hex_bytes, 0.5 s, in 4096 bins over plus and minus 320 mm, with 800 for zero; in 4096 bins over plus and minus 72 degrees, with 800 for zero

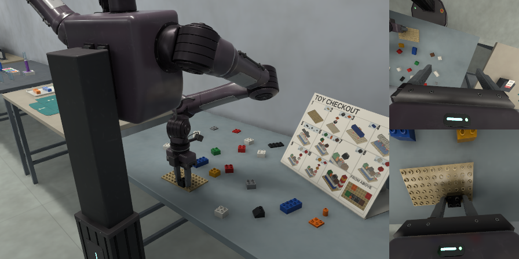R -85 634 1095, 0 100 0, 70 0 -71, 42. L -331 214 1423, 0 100 0, -78 0 63, 110. Base. Camera 658, -3 37 93, 100 7 0

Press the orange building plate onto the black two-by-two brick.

80881175D80080080098B800800800800800800000800800800
